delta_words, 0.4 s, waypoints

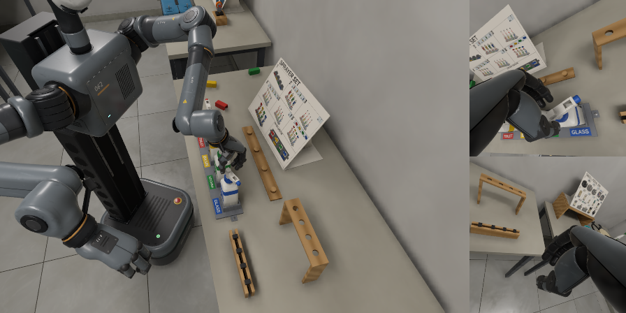R -228 636 235, 0 100 0, 94 0 -33, 28, tips 16 24 123, 26 69 124, 6 69 124, -13 40 66. L -17 730 572, -20 97 -14, -77 -24 -59, 36, tips 17 -21 123, 26 -73 125, 6 -73 125, -13 -40 67. Base. Camera 1720, 0 76 65, 100 0 0

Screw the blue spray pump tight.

R right 0 close 1t500500500i500500500m500500500r500500500 L down 24 away 2 cw 1 close 14t500494500i499509500m500509500r500500500
